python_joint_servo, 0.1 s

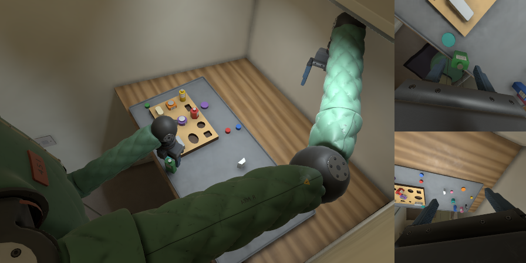R joints 73 15 -66 53 67 -110 13, 974 -127 367, -24 -12 -96, 35 -93 3, 110. L joints -10 -3 -15 121 -5 -111 33, 483 102 92, 0 0 -100, 36 -93 0, 66. Torso joints 940. Camera 233 -410 1085, 34 46 -82, 79 -61 -1
right.servo_j([1.273, 0.257, -1.159, 0.916, 1.166, -1.916, 0.230])
right.gripper.move(0.110)
left.servo_j([-0.171, -0.046, -0.260, 2.105, -0.092, -1.945, 0.581])
left.gripper.move(0.066)
torso.move(0.940)

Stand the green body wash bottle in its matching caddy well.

left.servo_j([-0.182, -0.043, -0.256, 2.076, -0.088, -1.903, 0.582])
